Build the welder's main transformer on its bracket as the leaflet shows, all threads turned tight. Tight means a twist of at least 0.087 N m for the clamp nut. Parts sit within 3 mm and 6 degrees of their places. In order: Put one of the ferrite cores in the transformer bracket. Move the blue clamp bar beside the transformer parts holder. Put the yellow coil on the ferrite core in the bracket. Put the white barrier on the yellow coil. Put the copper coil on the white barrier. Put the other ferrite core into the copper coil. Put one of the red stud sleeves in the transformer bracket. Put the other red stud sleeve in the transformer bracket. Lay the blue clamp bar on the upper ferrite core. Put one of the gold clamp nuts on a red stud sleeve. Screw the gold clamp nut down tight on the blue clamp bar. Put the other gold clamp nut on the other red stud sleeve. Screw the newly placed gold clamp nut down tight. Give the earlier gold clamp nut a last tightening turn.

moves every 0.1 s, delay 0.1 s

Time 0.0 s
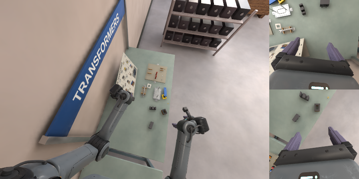C566 R581698275490597521587499549094e544651193 L488699311529595495448512416094e454646237 E514565

hold
B501500498
B502501492
B504503484
B506505475
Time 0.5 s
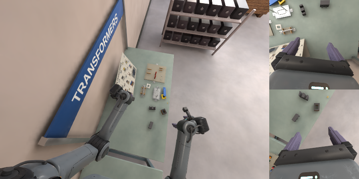C564 R582695278490597521588499548094e543648197 L488696316529595495447512416094e454643242 E514565

B508506468
B510506461
B512507454
B513509447
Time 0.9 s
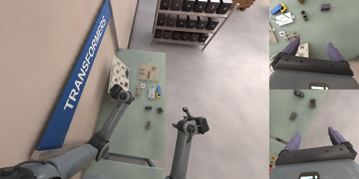C565 R584699274491597521589499546094e543652194 L492700314529595494445512418094e455647241 E514565

B515510441
B516510435
B518511431
B519511427
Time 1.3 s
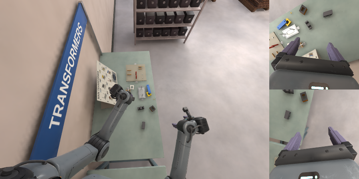C565 R585700273491597521590499544094e542653194 L494701315529595493443512419094e455649243 E514565

B519512424
B520512422
B521512420
B521513419
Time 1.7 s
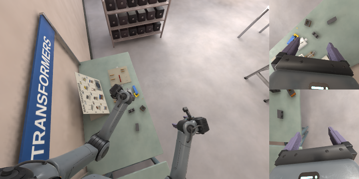C565 R590695275491597521590499544094e548648196 L499696317529595493443512419094e461644245 E514565

B521513419
B520512420
B520512422
B519512425
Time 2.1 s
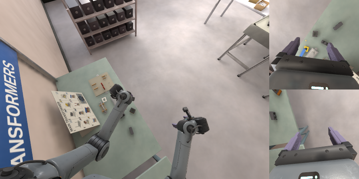C565 R589701275491597521589499545094e548654194 L497702315529595494444512418094e460649242 E514565

B519512428
B518511431
B516510436
B515509441
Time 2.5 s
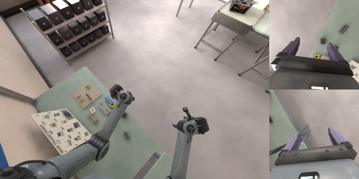C565 R591697279491597521589499546094e551650198 L499698319529595494444512418094e462646246 E514565

B514508447
B512508453
B510507460
B508505468
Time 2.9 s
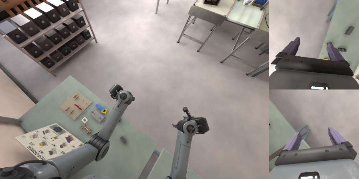C565 R588699278490597521588499548094e549652196 L494700315529595495447512416094e460648242 E514565

B506504476
B504503483
B502501491
hold
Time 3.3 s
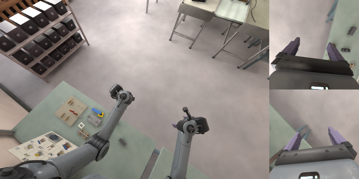C565 R580699275490597521587499549094e543652192 L487700311529595495448512416094e453648237 E514565

hold
hold
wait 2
E502500
E517501
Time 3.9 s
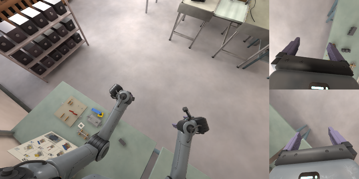C565 R580699275490597521587499550094e543652193 L486700310530595495448512415094e453648236 E514565

E546503
E580506
E608508
E624509
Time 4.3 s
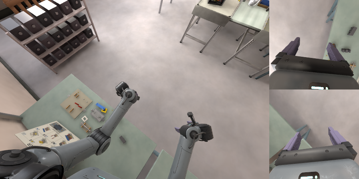C566 R584699265492597522592499540094e539652188 L495700311529595492439512422094e454648241 E526566

E624509
E609508
E580506
hold
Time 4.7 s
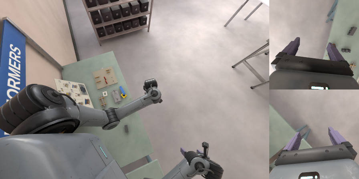C568 R589700220504597523599499488094e511653176 L535701305521595479408512463094e464648265 E556568

hold
hold
hold
hold
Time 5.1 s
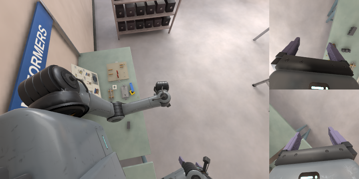C569 R590697203509597521594499467094e503649176 L555697297516595475402512483094e477645273 E562569

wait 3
L499501503502502500500
L496502509505506499500
L493503517509512499500
L490504524512517499500
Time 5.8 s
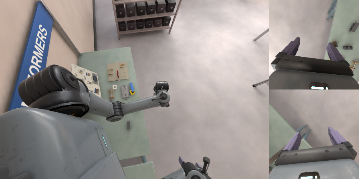C569 R589697202509597521594499467094e503649176 L553698301514597481401514495094e475646275 E562569

L488504529516522500500
L486504533519527500500e481504521
L484503537521533502500e479504523
L485500539523538504500e474503526
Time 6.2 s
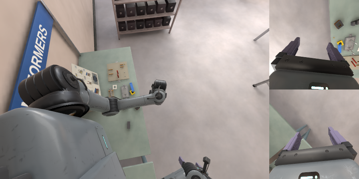C569 R589696202509597521594499467094e503649176 L547699315510599503408508538094e467648284 E562569

L484499539525543506500e470501528
L485498536526547508500e467500529
L486497531526551511500e464497531
L486497525526554514500e463493533
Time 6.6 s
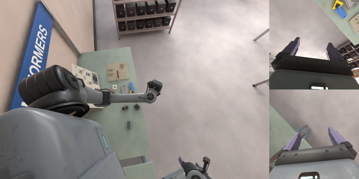C569 R589697202509597521594499467094e503649176 L541699331512593534458473587094e452647298 E562569

L487498517525555517500e462489533
L486501508525557520500e462485534
L484504499524558521500e462481533
L481507490522558523500e463478532
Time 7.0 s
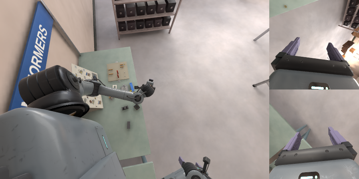C569 R589697202509597521594499467094e503649176 L534699335526581552546442567094e436641313 E562569

L476511483520557523500e465475530
L470515477518556523500e467472529
L464516472516553523500e470470527
L460517470513550521500e474469525
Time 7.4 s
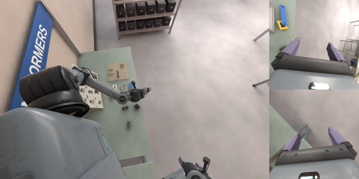C569 R589696202509597521594499467094e503649176 L521705326541579546591460488094e422628326 E562569

L456517469510547520500e477469523
L452515470509544518500e481469521
L451512471506540516500e484470518
L454509474504534514500
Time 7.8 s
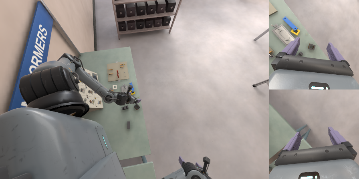C569 R589696202509597521594499467094e503649176 L500711312543586528568489427094e413615335 E562569

L458507478503529511500
L464505482501524509500
L471503487500518507500
L480501492500511505500
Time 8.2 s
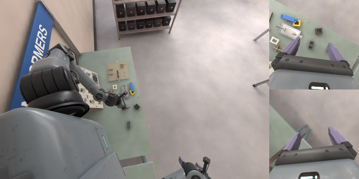C569 R589696202509597521594499467094e503649176 L484713304539591515537499407094e410606340 E562569

L489500495500506502500
L497500498
hold
L500501500
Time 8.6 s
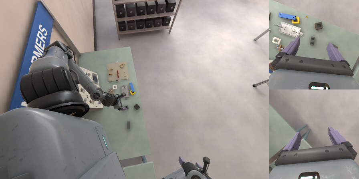C569 R589696202509597521594499467094e503649176 L481713303538592513532500405094e409604341 E562569

hold
hold
R500504500e500504501 L500504500e500504500
R500511500e500510501 L500510500e500510500
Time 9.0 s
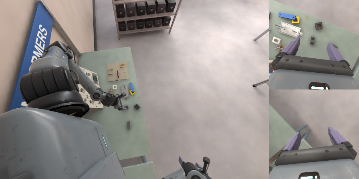C569 R589697202509597521594499467094e503650177 L481714303538592513532500405094e409605341 E562569

R500517500e500517500 L500516500e500517500
R500521500e499520502 L501522500e500521500
R500526500e498520508 L500526500e501525498
R500524500e499520505 L500524500e500523499
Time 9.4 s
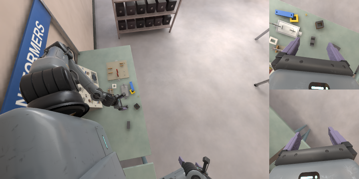C569 R589703202509597521595499468094e502654178 L479720302538592513533500406094e407611338 E562569

R500522500e500520502 L500522500e500521500
R500519500e500520498 L500519500e500519501
R500518500e500520498 L500518500e500519501
R500519500e500520499 L500519500e500519500
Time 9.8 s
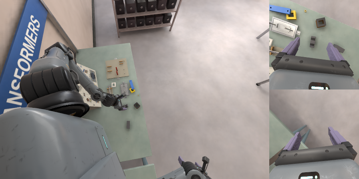C569 R588702202509597521595499468094e501653177 L479720301538592513533500406094e406610337 E562569

R500521500e500520501 L500520500e500520500
R500521500e500520501 L500521500e500521500
R500519500e500520499 L500520500e500520500
R500518500e500520498 L500518500e500519500
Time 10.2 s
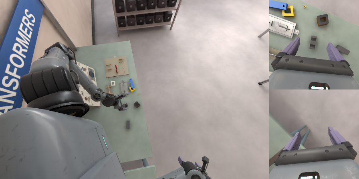C569 R586698202509597521595499467094e499649178 L477716302538592513533500405094e406606339 E562569

R500518500e501520498 L500518500e500518501
R500515500e502520494 L500515501e500517502
R500509500e502516492 L500509500e499511502
Re501507495 L500503500
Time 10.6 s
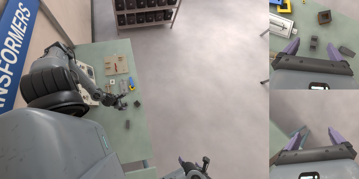C569 R580701199509597521595499467094e494653173 L472718299538592513532500405094e400609337 E562569

R500501500
hold
hold
hold
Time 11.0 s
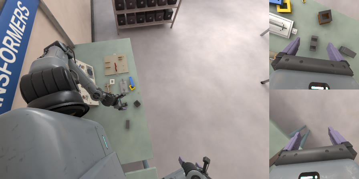C569 R585700201509597521594499467094e499653175 L476717301538592513532500405094e404608339 E562569

L500504499500500501460
L501507499500500501460
L502512499500500500460
L501517499
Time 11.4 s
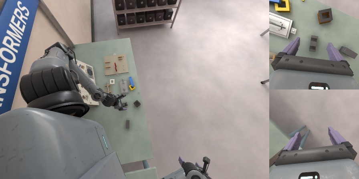C569 R585700201509597521594499467094e499653175 L477720301537592513532500405089e405610338 E562569

R500500500 L500519499500500500460
L500518500500500500473
L500514500
L500509500
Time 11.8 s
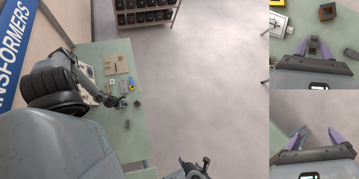C569 R585700201509597521594499467094e499653175 L477728301537592513532500405047e406615335 E562569

hold
L499501500
hold
hold
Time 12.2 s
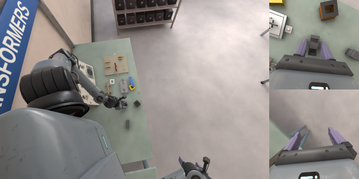C569 R585700201509597521594499467094e499653175 L477729301537592513532500405047e406616334 E562569

L500500500500500500474
hold
hold
hold
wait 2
